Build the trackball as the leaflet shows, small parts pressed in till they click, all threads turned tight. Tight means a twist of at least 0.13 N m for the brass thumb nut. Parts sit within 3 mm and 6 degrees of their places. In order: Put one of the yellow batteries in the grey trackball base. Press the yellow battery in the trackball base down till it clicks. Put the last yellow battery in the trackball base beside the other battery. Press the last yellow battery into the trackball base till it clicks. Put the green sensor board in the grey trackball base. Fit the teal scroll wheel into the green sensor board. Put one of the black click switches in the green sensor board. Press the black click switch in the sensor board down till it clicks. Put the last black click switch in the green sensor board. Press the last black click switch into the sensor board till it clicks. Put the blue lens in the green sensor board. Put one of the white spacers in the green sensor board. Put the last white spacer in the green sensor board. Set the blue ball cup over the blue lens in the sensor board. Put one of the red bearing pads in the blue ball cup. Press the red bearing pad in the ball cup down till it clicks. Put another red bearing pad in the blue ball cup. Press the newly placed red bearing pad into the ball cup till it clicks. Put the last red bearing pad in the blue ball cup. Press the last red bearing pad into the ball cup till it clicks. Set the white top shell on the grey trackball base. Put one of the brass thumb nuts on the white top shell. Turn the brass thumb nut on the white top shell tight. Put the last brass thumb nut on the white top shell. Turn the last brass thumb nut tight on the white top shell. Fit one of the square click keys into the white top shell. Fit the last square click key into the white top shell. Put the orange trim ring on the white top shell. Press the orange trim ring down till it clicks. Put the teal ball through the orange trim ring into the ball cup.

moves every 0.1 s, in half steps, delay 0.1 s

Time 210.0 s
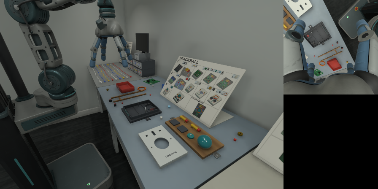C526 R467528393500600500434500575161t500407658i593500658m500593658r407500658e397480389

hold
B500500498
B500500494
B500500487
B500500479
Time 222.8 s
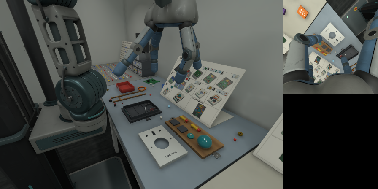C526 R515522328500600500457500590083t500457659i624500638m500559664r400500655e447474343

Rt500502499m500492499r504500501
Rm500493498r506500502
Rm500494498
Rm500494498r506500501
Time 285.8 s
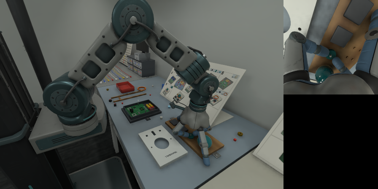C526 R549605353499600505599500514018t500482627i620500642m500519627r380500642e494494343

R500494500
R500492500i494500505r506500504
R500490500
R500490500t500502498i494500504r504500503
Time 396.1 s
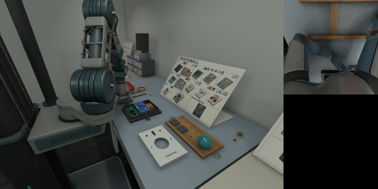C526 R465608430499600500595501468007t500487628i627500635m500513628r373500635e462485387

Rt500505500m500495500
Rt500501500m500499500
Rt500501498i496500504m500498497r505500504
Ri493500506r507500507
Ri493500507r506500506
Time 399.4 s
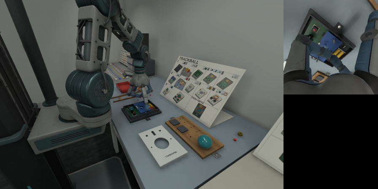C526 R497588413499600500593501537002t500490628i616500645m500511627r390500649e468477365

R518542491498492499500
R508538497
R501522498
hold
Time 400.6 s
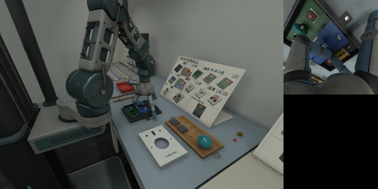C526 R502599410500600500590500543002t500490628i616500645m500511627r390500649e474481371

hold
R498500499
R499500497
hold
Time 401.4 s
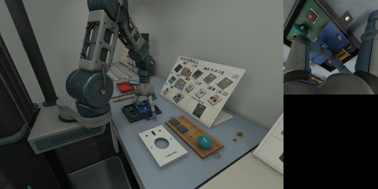C526 R502600410500600500590500543002t500490627i616500645m500511627r390500649e474481371

hold
hold
hold
Rm500499499
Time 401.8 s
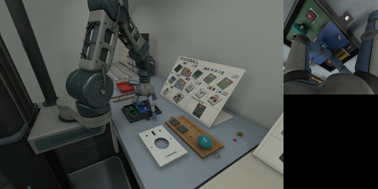C526 R502600410500600500590500543002t500490627i616500645m500511627r390500649e474481371

Rt500500499m500500501
R498500499t500498500m500502500
Rt500495500m500505500
Rt500494501i502500498m500506500r496500497
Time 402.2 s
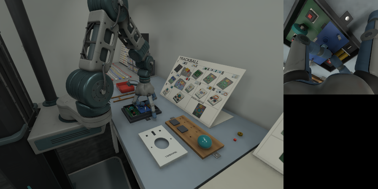C526 R502600410500600500590500543004t500489627i616500645m500512628r390500649e474481371

Rt500495500i505500496r491500494
Ri506500495r489500492
Ri505500495r491500493
R500496500r494500495
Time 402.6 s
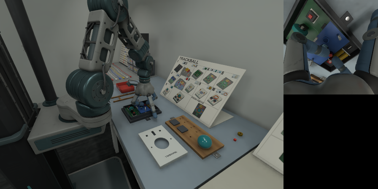C526 R502600410500600500590500543015t500483627i621500641m500517628r381500643e474481371

R500486500i502500498
R500484500r498500498
Ri501500499
Rr499500499
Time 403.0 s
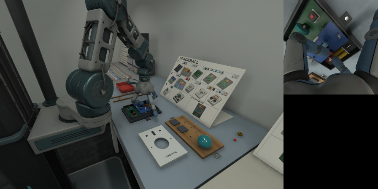C526 R502597410500600500590500543015t500483627i623500639m500517628r377500639e473480370

hold
hold
Rt500488500m500512499
Rt500486501m500514500
hold
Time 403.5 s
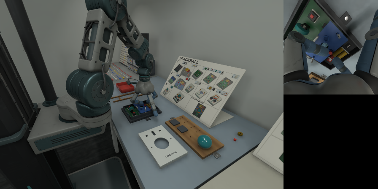C526 R502597410500600500590500543027t500476627i624500638m500522627r376500639e473480370

Rm500506500
hold
hold
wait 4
R493498496
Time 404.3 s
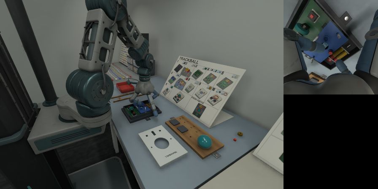C526 R502597410500600500590500543044t500469628i624500638m500531628r376500639e473480370

R482498491
R473502486
R475508487
R482512491500498500500
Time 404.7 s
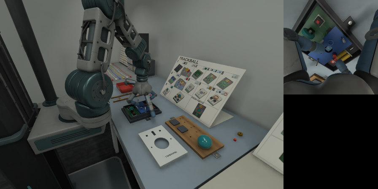C526 R498598408500600500590500543044t500469628i624500638m500531628r376500639e471479368

R491516495
R498516499
R498520499
R498526499m500501503
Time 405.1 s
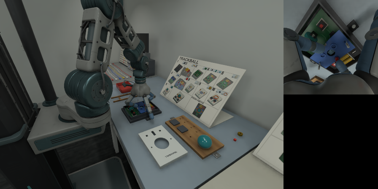C526 R496599407500600500590500544043t500469628i624500638m500530625r376500639e470479368

R499532497
R499534497m500502506
R499534497m500503506
Rm500504507
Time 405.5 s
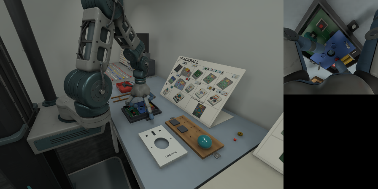C526 R496600407500600501590499544041t500469628i624500638m500528623r376500639e471479369

Rm500506508
Rm500507509
Rm500508510
Rm500509511
Rm500510512
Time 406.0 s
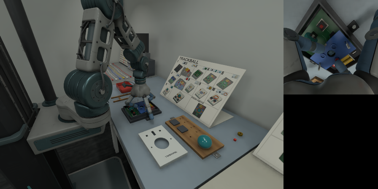C526 R496600407500600501590500544039t500469628i624500638m500527623r376500639e471479369

Rt500501500m500506507
Rt500503498i498500502m500500503r501500501
Rt500506496i494500505m500496500r504500503
Rt500509493i493500506m500491496r507500506
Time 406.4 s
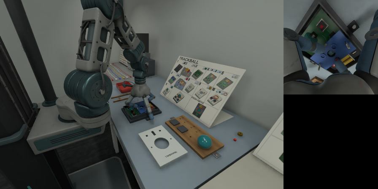C526 R496600407500600501590500544039t500470628i623500639m500527623r377500639e471479369

Rt500509494i493500505m500493497r507500506
Rt500500501i499500501m500505506r501500501
Ri507500494m500511509r494500494
Rt500493502m500514510
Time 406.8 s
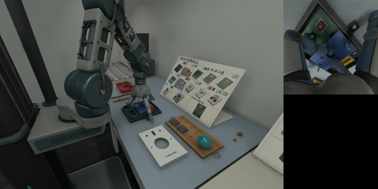C526 R496601408500600501590500544022t500477626i616500645m500518620r383500644e471480369

Rt500492503m500516512
Rt500491503m500518512
R497526496t500490503m500520513
Rm500521514
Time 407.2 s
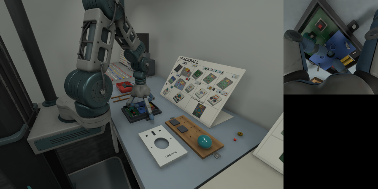C526 R497601408500600501590500544025t500476626i624500638m500520621r376500638e471480369

Rt500489503m500522514
Rt500489504m500523515
R496524495t500486504m500526515
R494514494t500486504m500528516
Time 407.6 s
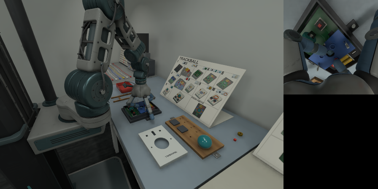C526 R497600408500600501590500544028t500475626i624500638m500522621r376500638e471480369

R494502494t500486503m500528515
R496494495m500524513
R500482500t500501499i499500501m500496499
R498486499t500507497i497500503m500482492r502500502
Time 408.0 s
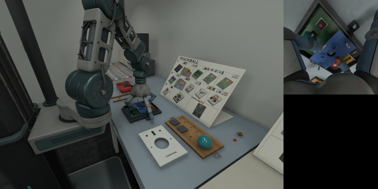C526 R496599407499600500590501544069t500461629i624500638m500549637r376500638e471479368

Rt500509497i496500504m500480490r503500503
R502500501t500506499i501500499m500490494r500500499
Rt500502500m500499500
Rt500507495i501500499m500491493r501500500
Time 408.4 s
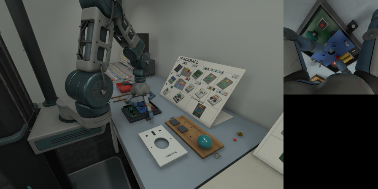C526 R496598407500600500590500544044t500469628i621500641m500531628r378500640e470479367

Rt500502500i501500499m500497499r499500499
R501490503t500512500i501500499m500487500
R502474505t500501500i501500499m500500501
R507468522500504500500t500505497i497500502m500493496r503500503
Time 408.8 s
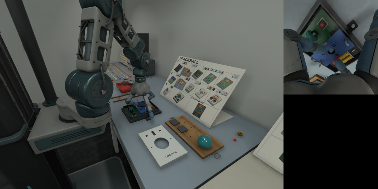C526 R496597407500600500590500544032t500474628i623500639m500525627r377500639e469478366

R514474546500508500500t500505500i500500499m500495500r500500499
R524490569498510499500t500504501i501500499m500496501
R531504587498512499500t500504501m500497502e530526563
R531512591500518500500t500504497i500500501m500495496r501500501e535532571
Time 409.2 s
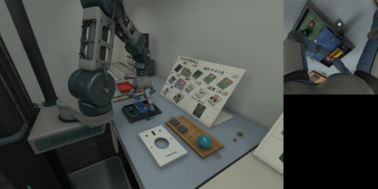C526 R499591416500600500592500539020t500481627i623500639m500519626r377500639e471478370

R529514587500524500500t500501500i501500500m500499500r501500500
R529512583501544498500t500502499i498500502m500496498r501500501
R524512574501568498500t500500502i499500500m500501503
R522510566503584499500t500500501i500500499m500501502r499500499
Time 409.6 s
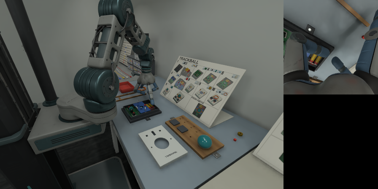C526 R505594435500600499598500519014t500483626i624500638m500516626r377500639e478485385

R524510567503588499500
R523510564501588498500
R520512560501584498500i499500501
R517518550501570498500i499500502
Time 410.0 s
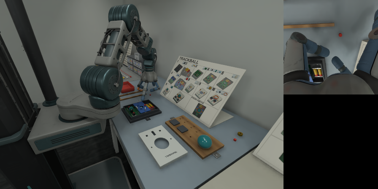C526 R510596450500600499590500457015t500483627i623500638m500517627r376500638e483490397

R513526536501552498500
R508532523503530499500i501500499
R504536514
R503526504
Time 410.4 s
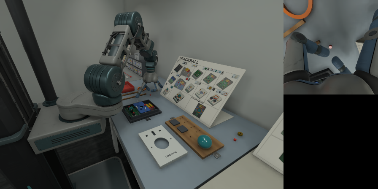C526 R513601458500600499566500425015t500483627i623500639m500517627r376500638e486494406

hold
R499502497
hold
hold
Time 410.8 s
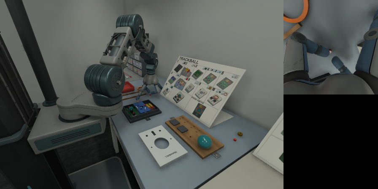C526 R513605459500600500565500424015t500483627i624500638m500517627r376500638e487496407

R499506502
R497514501
R497520501e502514505
R497520501e502514505
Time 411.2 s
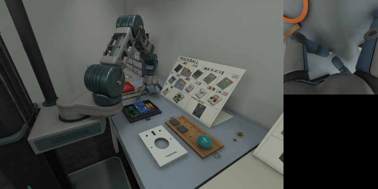C526 R513606459500600500565500424015t500483627i624500638m500517627r376500638e487496408

R498514499r501500501e503514504
R498512499r502500502e503508506
Rr502500502e502504505
Rr503500503
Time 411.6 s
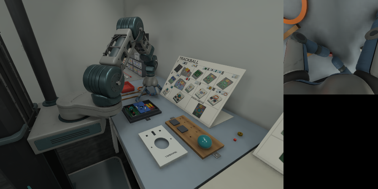C526 R513608459500600500565500424015t500483627i626500636m500517627r373500635e487498408

Ri497500503
Rt500502500m500498500r505500505
R498510499497500501500t500505500m500495500r504500504
Ri497500502
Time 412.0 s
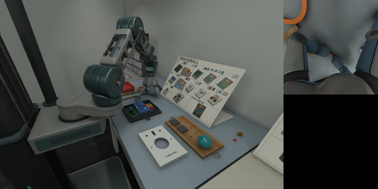C526 R513608459500600500565500424013t500484627i627500636m500516627r372500634e487498408

Rt500505500m500495500
Rt500505500i497500503m500495500
Rt500505500m500495500
Rt500500499m500500499
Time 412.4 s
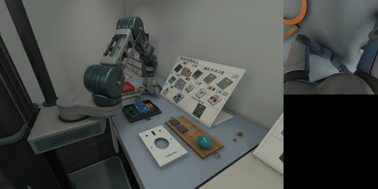C526 R513608459500600500565500424002t500490628i627500635m500511628r372500634e487498408

Rt500501498i494500506m500498497r506500506
hold
hold
R499506497i493500507r507500507
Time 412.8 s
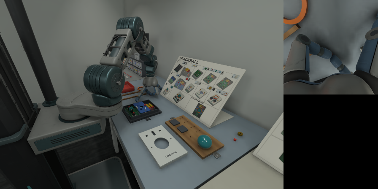C526 R513608459500600500565500424002t500490627i627500635m500511627r373500635e487498408

R498504499
R498498499
R498494499i493500507r507500507
R500490500i493500507m500498499r507500507
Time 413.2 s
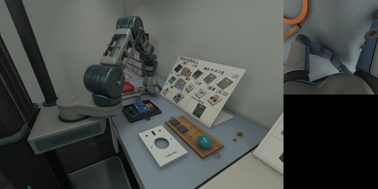C526 R513607459500600500565500424002t500490627i624500638m500511627r376500638e487498408

R500486500i493500506r507500506
R500490500
hold
Ri497500502r502500502
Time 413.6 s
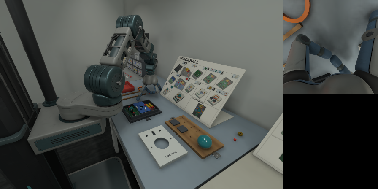C526 R512605459500600499565499424002t500490627i617500644m500511627r383500644e487496407

hold
R500496500i497500502
R499482497i495500503
R496466491
R488458471500496500500i496500503
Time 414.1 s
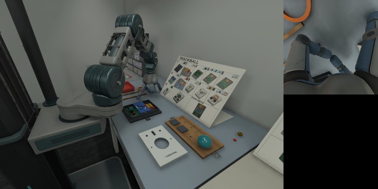C526 R512602458500600499565499424002t500490627i612500647m500511627r385500646e486496407

R479456450500494500500
R468462427500492500500
R461470411499490502500
R458474408499482502500
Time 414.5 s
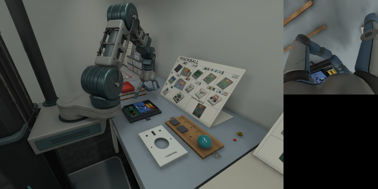C526 R507594446501600500569499428002t500490627i610500649m500511627r385500646e481488396

R460476409499472502500
R460476409499450502500
R460476409499430502500
R464484418499424502500
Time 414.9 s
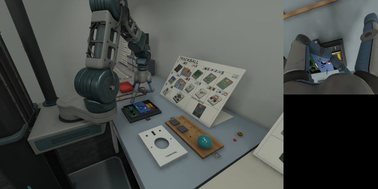C526 R499588426500600500587500450002t500490627i609500650m500511627r385500646e473480377

R470498432497430501500
R479520450497452501500
R485538465499476502500
R490544481499492502500
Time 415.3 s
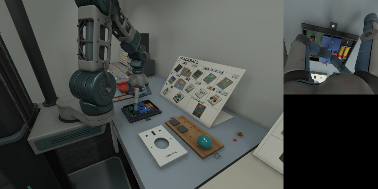C526 R493590413500600500600500491002t500490627i609500650m500511627r385500646e467477365

R497540492500498500500
R499524497
hold
R500500500
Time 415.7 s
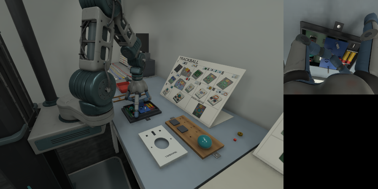C526 R492596411500600500600500494002t500490627i609500650m500511627r385500646e469478368

hold
Rm500497498
hold
R500506500
R498514499
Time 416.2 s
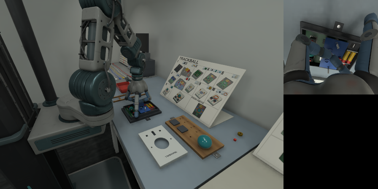C526 R492596411500600500600500494002t500490627i609500650m500510628r385500646e469478368

R498516499
R500510500
hold
R499500502
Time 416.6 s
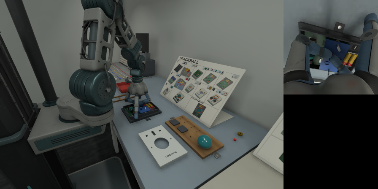C526 R492599411500600500600500494002t500490627i609500650m500510628r385500646e470479370

hold
hold
R498502499
R499502497
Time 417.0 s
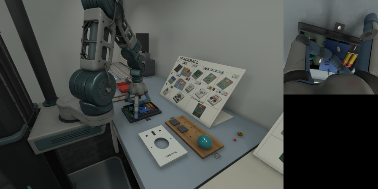C526 R492599411500600500600500494002t500490627i609500650m500510628r385500646e470479370

Re496506495
R501500498
R501500498
R502502501
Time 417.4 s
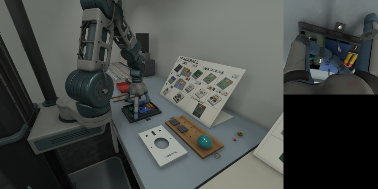C526 R492599411500600500600500494002t500490627i609500650m500510628r385500646e469479370

hold
hold
hold
hold
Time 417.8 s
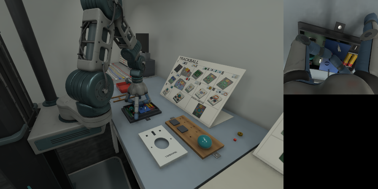C526 R492600411500600500600500494002t500490627i609500650m500510627r385500646e469479370

Rt500501500m500499499
Rt500500499m500500499
Rt500498500m500502500
Rt500495500m500505500
